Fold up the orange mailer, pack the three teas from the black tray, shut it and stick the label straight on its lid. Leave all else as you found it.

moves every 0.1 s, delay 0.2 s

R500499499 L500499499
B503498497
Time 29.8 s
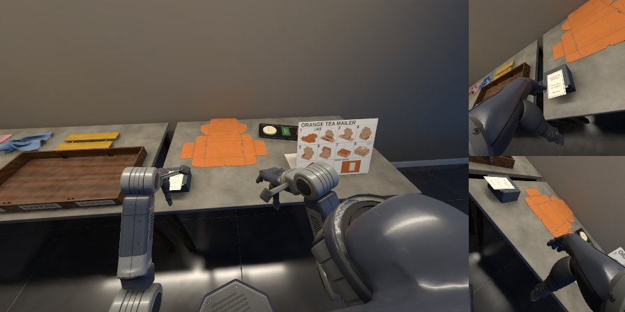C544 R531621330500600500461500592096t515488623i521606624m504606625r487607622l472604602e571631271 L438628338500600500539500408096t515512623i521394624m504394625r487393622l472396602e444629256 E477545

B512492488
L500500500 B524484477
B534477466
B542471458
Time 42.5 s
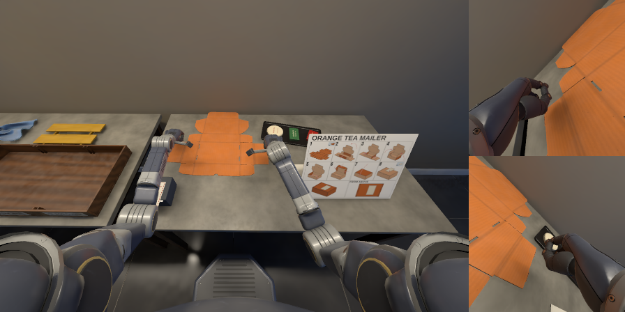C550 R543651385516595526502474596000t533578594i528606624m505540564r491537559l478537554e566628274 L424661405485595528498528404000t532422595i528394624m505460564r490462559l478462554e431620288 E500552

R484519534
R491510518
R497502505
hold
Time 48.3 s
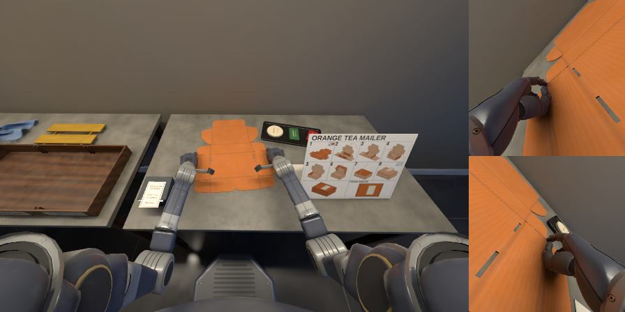C550 R553673384513595530494471595000t533578594i529611621m505540564r491537559l478537554e567630268 L446673375483595527508529405000t532422595i529389621m505460564r490462559l478462554e446633259 E500552

hold
Re496501501
Ri500492502e492502500 Li501505502
R502504496498499499500 L502501494
R504504492498497499500e496502494 L506502485498498501500
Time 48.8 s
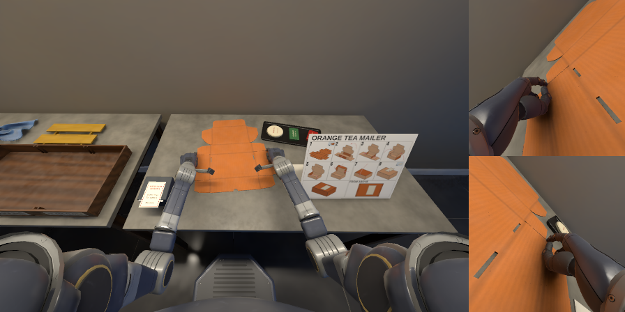C550 R553673384513595530494471595000t533578594i529610621m505540564r491537559l478537554e567630268 L446673376483595527508529405000t532422595i529390621m505460564r490462559l478462554e446633259 E500552

R505503487498496500500e496503489 L507502477498497501500
R503503482499497500500i500491503 L505502471499497500500
R500503480499497500500i500491503 L502502470499498500500
R499503478 L500502472499498500500
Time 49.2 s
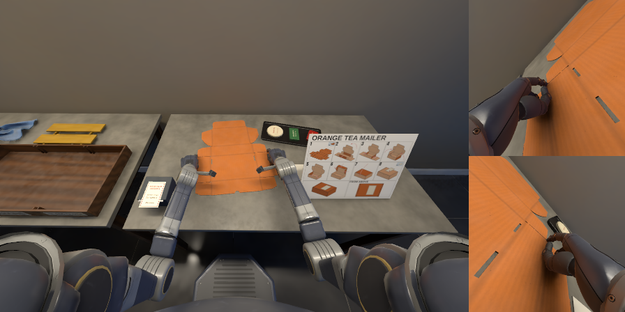C550 R554673382512595530490471595000t533578594i528610621m505540564r491537559l478537554e564631264 L448673370481595526511529405000t532422595i529389621m505460564r490462559l478462554e447634254 E500552

R499504476498499499500 L500502474i500506501
R499504474 L500502476
R500504472 L500502477499501500500i499506501
R501504471498501500500i501493503 L501502478499502500500i499506502
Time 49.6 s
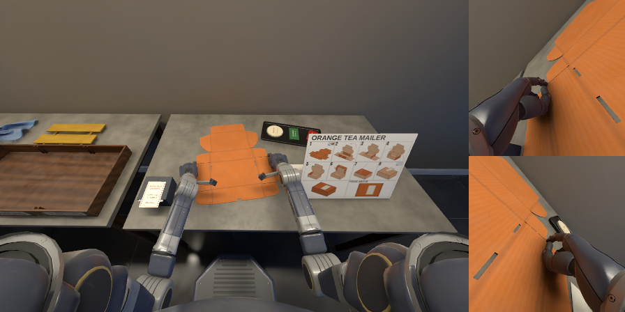C550 R554673374512594531488470595000t533578594i528609621m505540564r491537559l478537554e561633256 L448673359481595526514529405000t532422595i530390621m505460564r490462559l478462554e448634243 E500552

R502504469498503500500 L501502481499504500500
R503503465498505499500i501493503 L501502485498506501500
R503503463498506499500 L502502487498506501500i500507502
R503504462498506500500i501493502 L503502487499506500500
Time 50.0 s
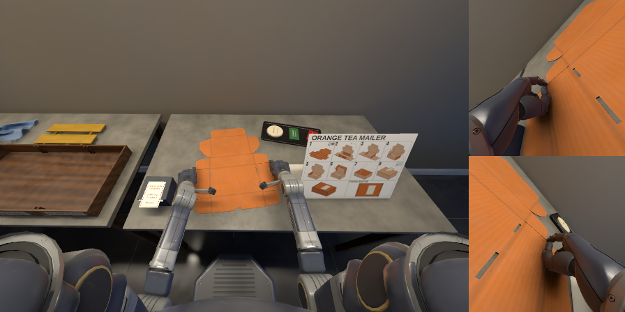C550 R555673362512594531490470595000t533578594i528610621m505540564r491537559l478537554e555634244 L449673350482595527511529405000t532422595i528391621m505460564r490462559l478462554e450633234 E500552

R503504464498506500500i501492502 L503502486499506500500
R502503466498504499500 L502502484499505500500i501505502
R502503469498503499500i500492502 L502502481499504500500
R501503471 L502502478i502505502e506493480
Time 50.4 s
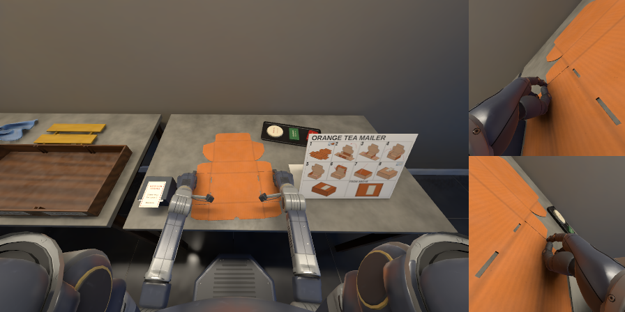C550 R556673349514594530498470595000t533578594i529611621m505540564r491537559l478537554e545631230 L449673346484595528503529404000t532422595i528391621m505460564r490462559l478462554e451631228 E500552

R501503474 L502502478
R500504479 L501502480
R500504483 L501502483
R500503485 L501503486i501505502
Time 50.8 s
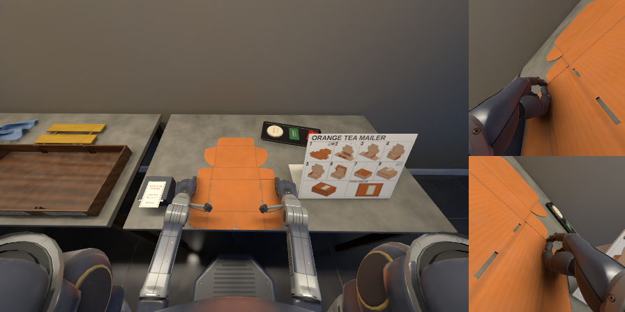C550 R557673336516594529502470596000t533578594i529609621m505540564r491537559l478537554e539627220 L450673337485595529500529404000t532422595i529390621m505460564r490462559l478462554e453629220 E500552

R500503488 L501502489
hold
hold
hold
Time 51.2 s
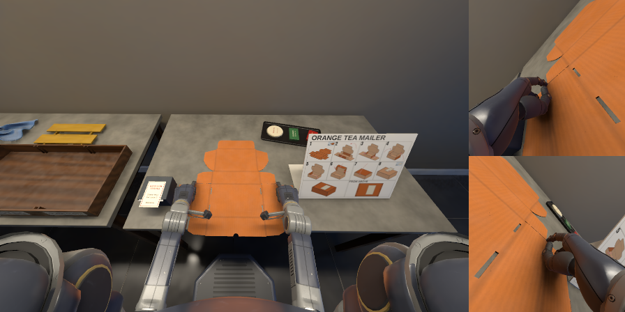C550 R557673331516594529502471596000t533578594i529610621m505540564r491537559l478537554e538624215 L450673332485595529500529404000t532422595i529390621m505460564r490462559l478462554e454626215 E500552

Ri501493503
B499500500
B497500500
B495500500
Li500506502 B494500500
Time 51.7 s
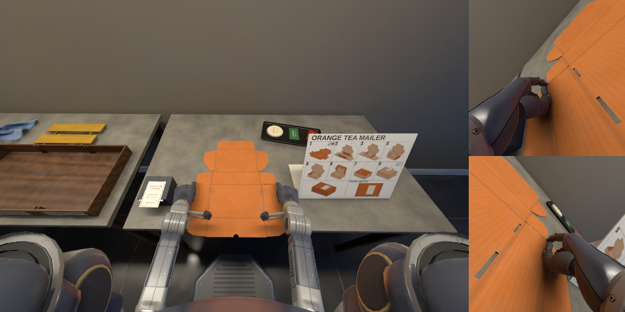C550 R557673330516594529502471596000t533578594i529610621m505540564r491537559l478537554e538624215 L450673332485595529500529404000t532422595i529390621m505460564r490462559l478462554e454626214 E500552

Ri501493503 B493500500
B492500500
B491500500
Ri501493502 B490500500
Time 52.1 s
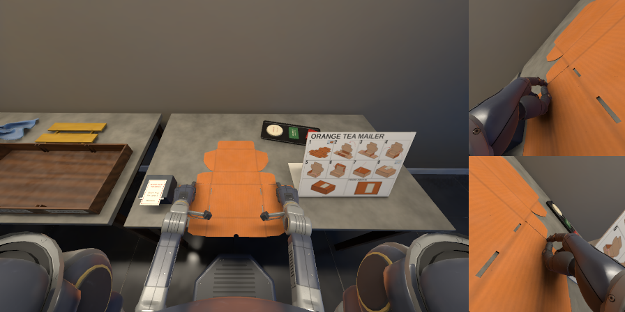C550 R557673330516594529502471596000t533578594i529611621m505540564r491537559l478537554e537624215 L450673332485595529500529404000t532422595i529390621m505460564r490462559l478462554e454626214 E500552

Ri500492502 B490500500
B490500500
Ri500492502 B490500500
Ri500491503 B490500500
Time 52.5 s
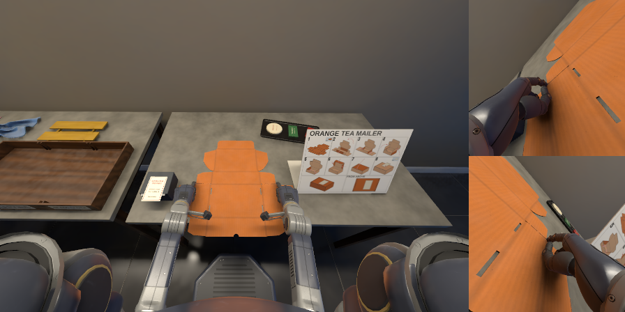C550 R557673330516594529502471596000t533578594i529612621m505540564r491537559l478537554e538624215 L450673332485595529500529404000t532422595i529390621m505460564r490462559l478462554e454626214 E500552

B491500500
Ri500491503 B492500500
B493500500
Li501505502 B494500500
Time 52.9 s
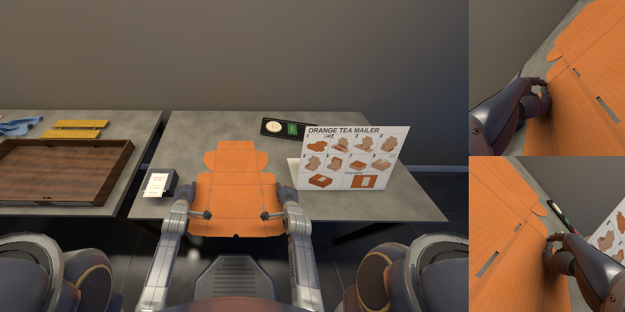C550 R557673331516594529502471596000t533578594i529611621m505540564r491537559l478537554e538624215 L450673332485595529500529404000t532422595i529390622m505460564r490462559l478462554e454626215 E500552

Ri501491502 B496500500
B497500500
hold
Ri500491503 Li501505501 B498500500
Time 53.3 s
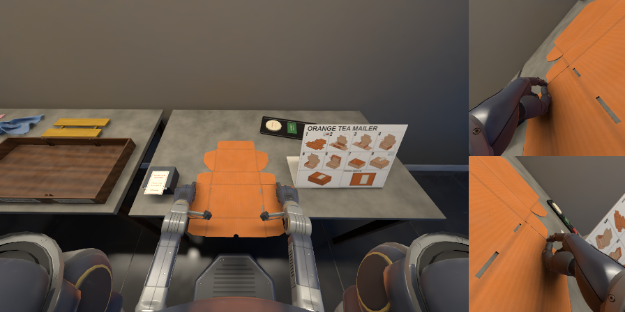C550 R557673331516594529502471596000t533578594i529610621m505540564r491537559l478537554e538624215 L450673332485595529500529404000t532422595i529390622m505460564r490462559l478462554e454626215 E500552

Ri500490503 B497500500
B494500500
Ri500491503 B492501500
Li500506502 B491501500
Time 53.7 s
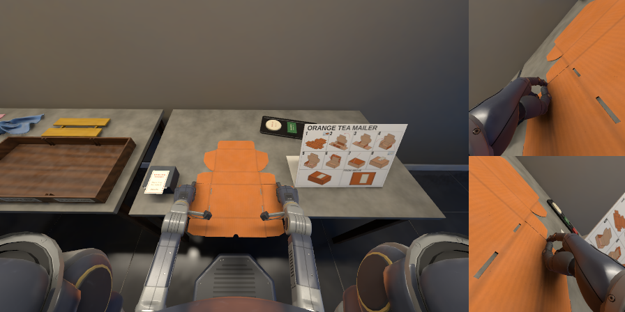C550 R557673330516594529502471596000t533578594i529610621m505540564r491537559l478537554e538624214 L450673331485595529500529404000t532422595i529390621m505460564r490462559l478462554e454626214 E500552

B491500500
Ri501492503 B492500500
B495500500
B498500500
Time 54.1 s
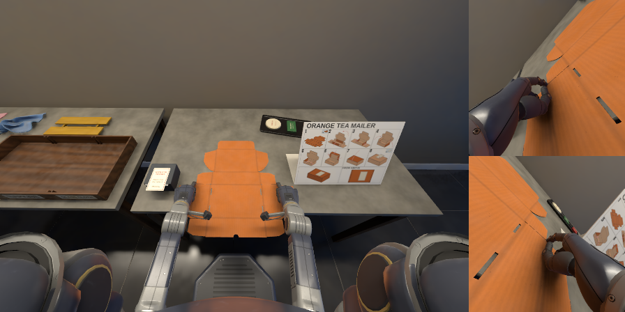C550 R557673331516594529502470596000t533578594i528609621m505540564r491537559l478537554e538624214 L450673332485595529500529404000t532422595i529390621m505460564r490462559l478462554e454626214 E500552

hold
hold
hold
R500500500500500500500i500493502 L500500500500500500500
